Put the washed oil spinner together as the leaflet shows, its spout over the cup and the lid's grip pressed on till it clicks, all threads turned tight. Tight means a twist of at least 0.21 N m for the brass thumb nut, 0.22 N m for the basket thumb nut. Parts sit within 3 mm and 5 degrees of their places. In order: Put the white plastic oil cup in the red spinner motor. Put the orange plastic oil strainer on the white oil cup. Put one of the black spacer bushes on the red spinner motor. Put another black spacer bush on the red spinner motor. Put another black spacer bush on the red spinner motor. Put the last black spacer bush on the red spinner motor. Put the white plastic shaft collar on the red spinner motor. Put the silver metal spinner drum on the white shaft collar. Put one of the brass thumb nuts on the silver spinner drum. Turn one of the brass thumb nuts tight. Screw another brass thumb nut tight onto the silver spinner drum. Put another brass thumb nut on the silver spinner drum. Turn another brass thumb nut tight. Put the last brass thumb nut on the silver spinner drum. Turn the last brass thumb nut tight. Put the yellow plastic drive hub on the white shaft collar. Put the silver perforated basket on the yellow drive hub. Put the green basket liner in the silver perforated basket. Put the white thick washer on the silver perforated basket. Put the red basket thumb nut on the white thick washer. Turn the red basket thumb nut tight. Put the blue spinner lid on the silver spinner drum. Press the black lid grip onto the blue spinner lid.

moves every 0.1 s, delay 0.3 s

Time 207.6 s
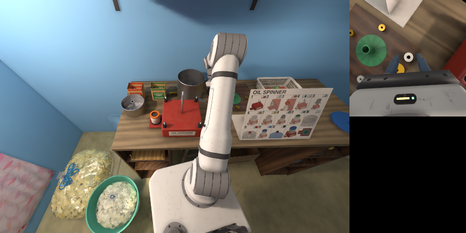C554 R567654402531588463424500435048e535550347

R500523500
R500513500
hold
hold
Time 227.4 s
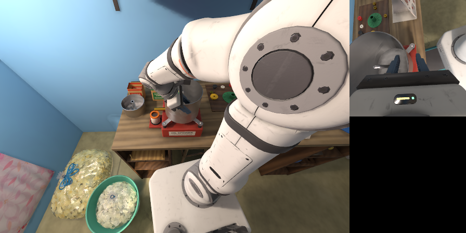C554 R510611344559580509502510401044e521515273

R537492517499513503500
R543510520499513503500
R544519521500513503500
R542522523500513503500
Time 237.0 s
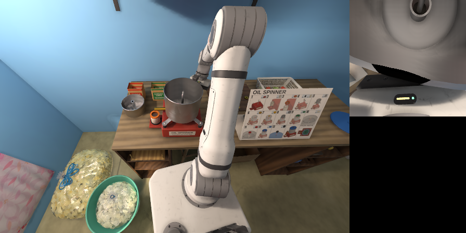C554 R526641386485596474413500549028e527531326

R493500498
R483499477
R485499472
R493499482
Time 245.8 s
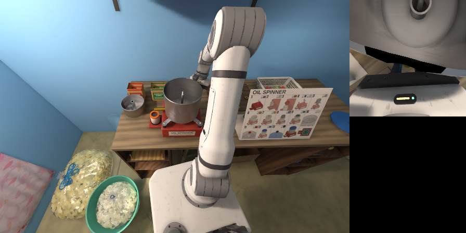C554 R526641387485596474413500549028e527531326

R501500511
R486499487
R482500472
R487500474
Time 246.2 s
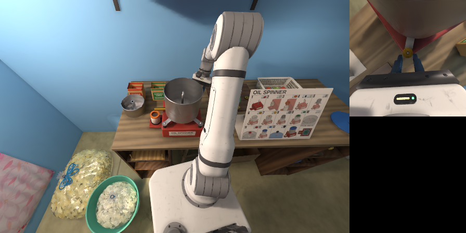C554 R531641393485595474413499549028e529535331

R497500487
R506501504
R507500513
R504499512
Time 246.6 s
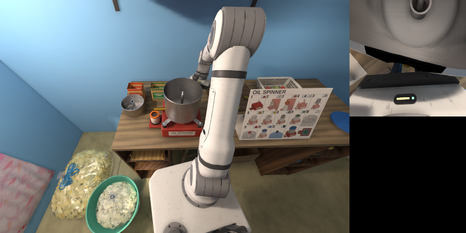C554 R526641387485596474413500549028e527531327

hold
hold
hold
R501500500500500500487
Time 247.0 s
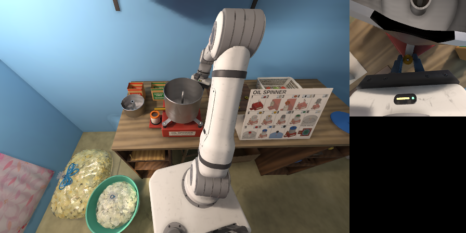C554 R528641389485595474413500549028e528532328

hold
R500500500
hold
hold
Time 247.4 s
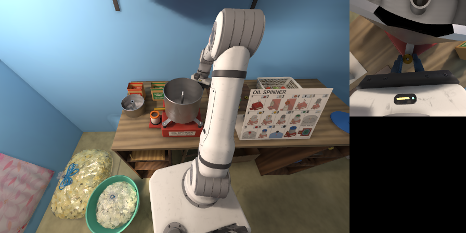C554 R528641389485595474413500549028e528532328

hold
hold
hold
R499500500500506500500
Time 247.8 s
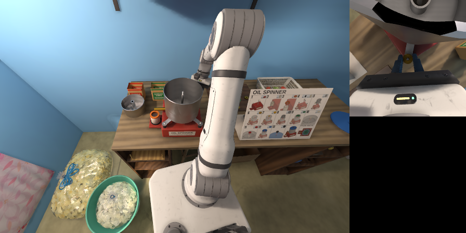C554 R528641390485595474413500549026e528533328

R499500500500513500500
R499500500500516501500
R499500501500516501500
R500500501500517500500
R500500501500516500500
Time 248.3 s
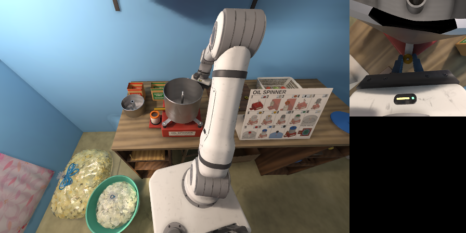C554 R528641390483595475418500557025e528532328

R500500500500511500500
hold
hold
R500500500500502500518
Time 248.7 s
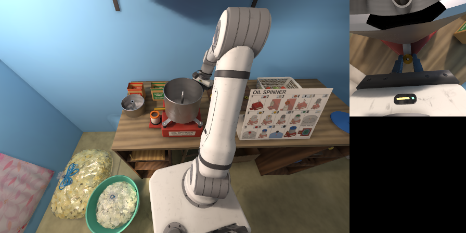C554 R528641390477595479432500573025e530531327

hold
hold
hold
hold
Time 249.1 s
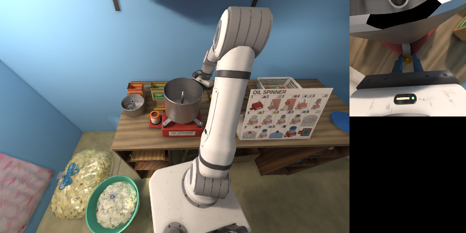C554 R528641390477595480434499575025e530531326

hold
R501497500
R508484503500498500500
R518474506500494500500
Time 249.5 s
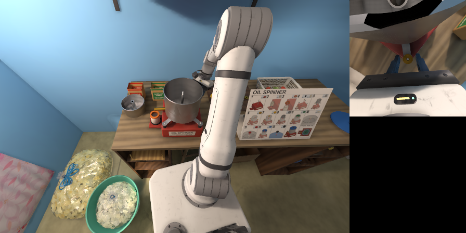C554 R528641390476595481435499576043e530531326

R532482506499489501500
R542499503497485502500
R546510502497483502500
R547514502497482501500
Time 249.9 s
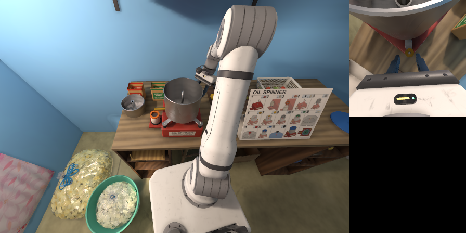C554 R533634392477595479431499572043e531531325

R546515502497482501500
R546516502497482501500
R546516502497482501500
R546515501497482500500
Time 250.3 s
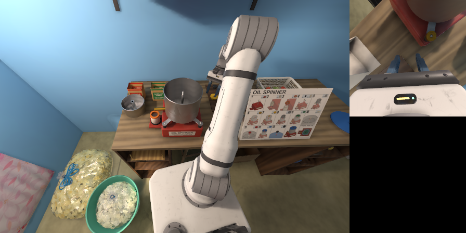C554 R553638392481593470415499552043e539536331

R547515502497482500500
R547515502496482500500
R546515502496482500500
R546516502497482499500
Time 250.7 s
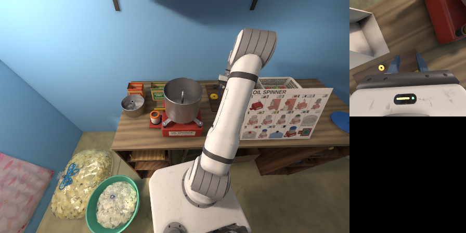C554 R573645393488592462404499527043e548545339

R546517502497482499500
R543519502497483499500
R532521502498486499500
R520520502499490499500
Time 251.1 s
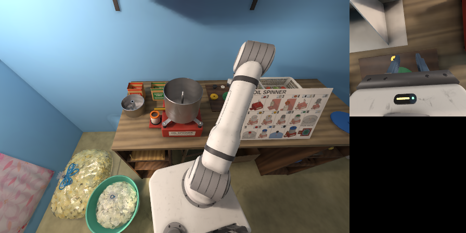C554 R593652393499589455400500501043e556555345

R510512501499494499500
hold
hold
hold
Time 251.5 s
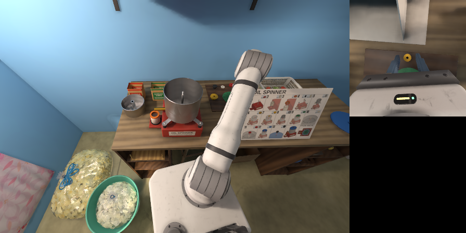C554 R605661394508588453402500482043e562564349

hold
R499505500500496500500
R499511500500491500500
R499516500500488500500
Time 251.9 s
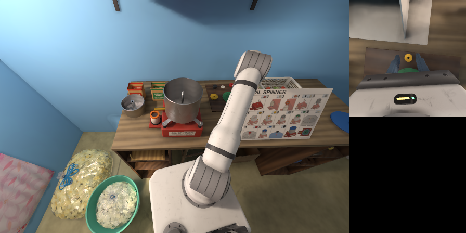C554 R606661394509588453402500481043e562565349

R499518500500489500500
R500517500500493500500
R500516500
R500510500
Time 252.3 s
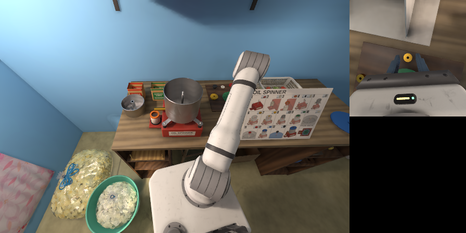C554 R605666394515588455405500468043e561565350

hold
hold
R500499500
hold
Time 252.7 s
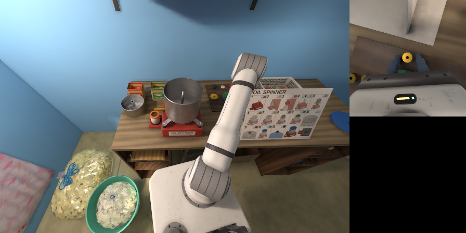C554 R605672394517588455407500464043e561568351

R500499500500500500477
hold
hold
hold
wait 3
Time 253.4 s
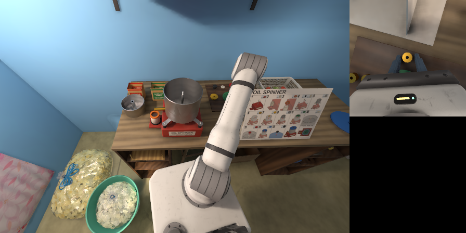C554 R605671394517588455407500464033e561568351

hold
R498492500
R496478501
R485470503500498500500
R467473506500496500500
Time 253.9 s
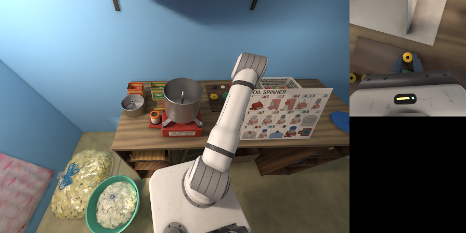C554 R605671394517588455407500464025e561568351

R454480509500496500500
R450486511500496500500
R450490511500496501500
R449491511500496501500
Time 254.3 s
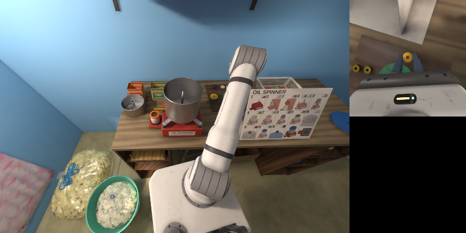C554 R595660396519588456408500461025e555560349

R448490510500495500500
R448490508500495500500
R449489507500496501500
R449489506500496501500
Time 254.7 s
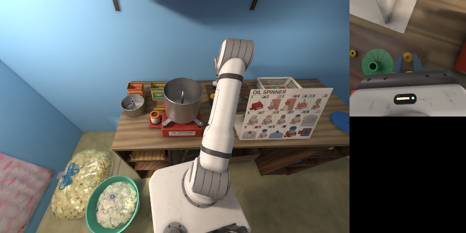C554 R574655401521588457411500455025e543555349

R449489504500496500500
R448488502500496500500
R449488500500496501500
R449488499499496501500
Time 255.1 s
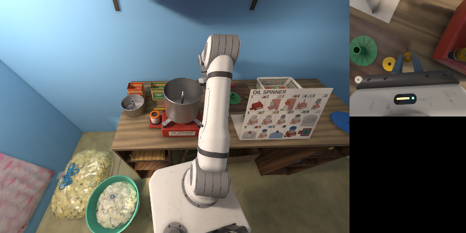C554 R551651404524588459414500449025e530552349

R449488497499495500500
R449487495500495500500
R449487491500496500500
R450486490500496501500
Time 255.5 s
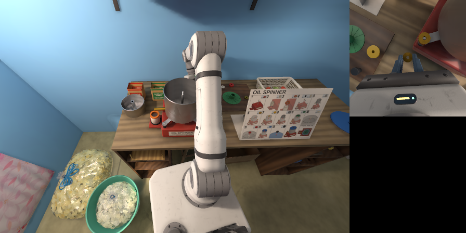C554 R529646405527588460418499443025e519549347

R450486489500496501500
R451486488500496500500
R451487488500496500500
R450487489500495501500
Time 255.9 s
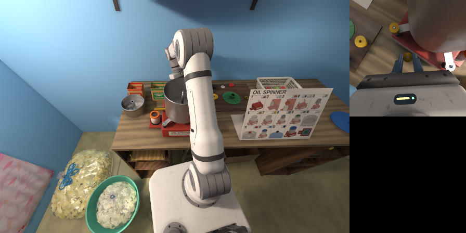C554 R507640401529588462422500438025e508546343

R455491490500496501500
R463497491499497500500
R476501494499498500500
R489501497
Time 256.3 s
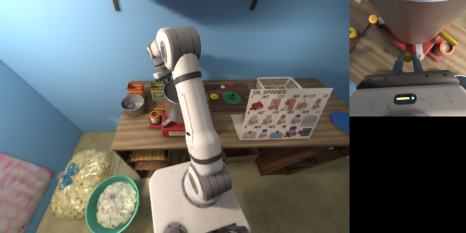C554 R486635397532588465426500432025e498544338

hold
hold
hold
hold
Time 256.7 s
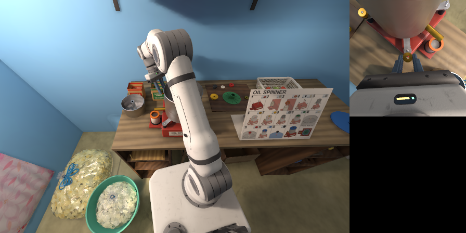C554 R477635395533588465428499431025e492545337

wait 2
R505501495
R509502491
R510502490
R508502492
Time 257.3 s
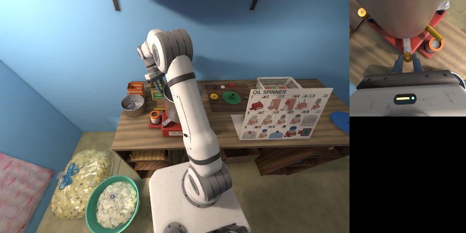C554 R477635394533588465428499431025e492545337

R504504496
R501506499
R500507500
R500506500
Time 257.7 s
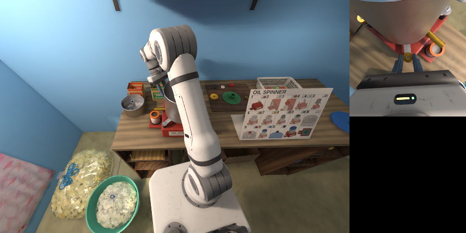C554 R481636391533588465428499431025e494542335

R500506500
R500507500
R500505500
hold
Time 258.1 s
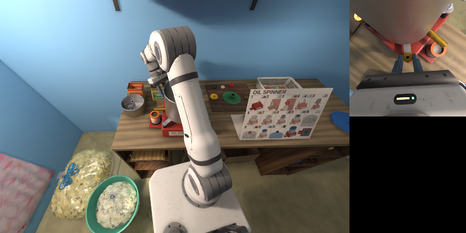C554 R481639391533588465428499431025e494543336

hold
R500503501501499500510
R500503501501499500503
hold
R501501499
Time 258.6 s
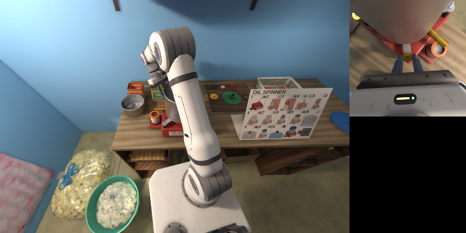C554 R481640391533588464428499431025e494543337

R498500502
R493500511
R490500512
R491500505
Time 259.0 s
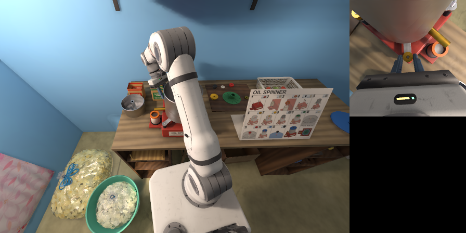C554 R481641390533588465428499430028e494543336

R501500490
R516499477
R523499478
R516499488
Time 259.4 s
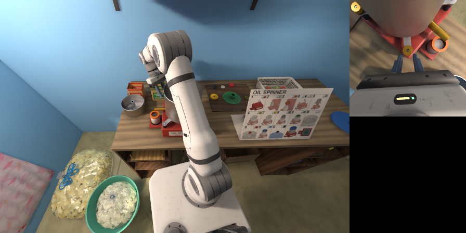C554 R478641394533588465428499430028e492546338

R500499507499501500500
R483500523
R478501523
R485501511
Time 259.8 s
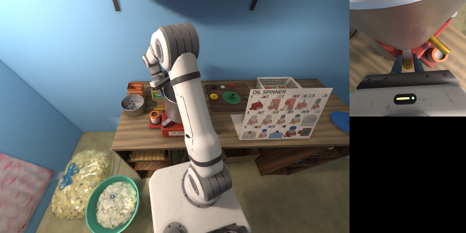C554 R484641387533588466428500430028e495540334

R500500492
R517498477
R523499478
R516499488
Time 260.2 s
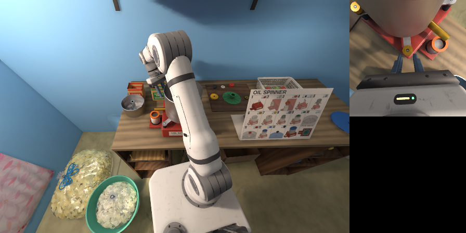C554 R478641393533588465428499431028e492546338

R500500507
R484500523
R478500523
R485500511
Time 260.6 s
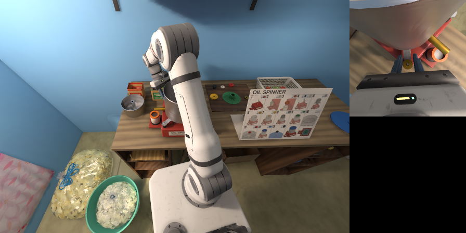C554 R484641387533588465428499430028e495541334

R500500493
R516499478
R522500478
R516499488
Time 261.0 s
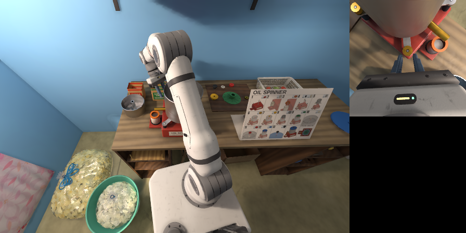C554 R478641393533588464428499431028e492546338

R500499507
R484501523
R478501523
R485500511
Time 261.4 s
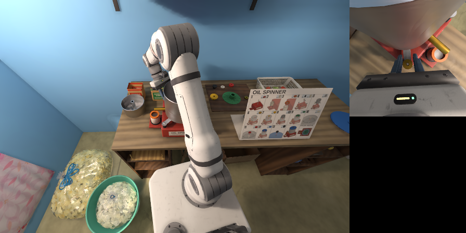C554 R484641387533588465428499431028e495541334

R500500492
R516499477
R523499478
R516499488
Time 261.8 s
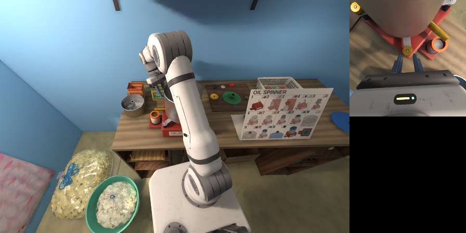C554 R478641393533587464428499431028e492546338

R500499507
R483501523
R478501523
R485500511
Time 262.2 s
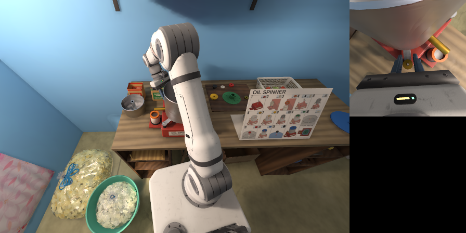C554 R484640387533588465428499430028e496541334

R500500492
R516499477
R523499478
R516499488
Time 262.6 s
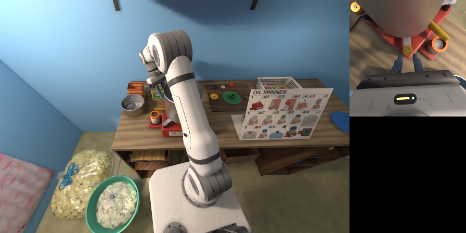C554 R478641393533588465428499431028e492546338

R500499507
R483501523
R478501523
R485501511
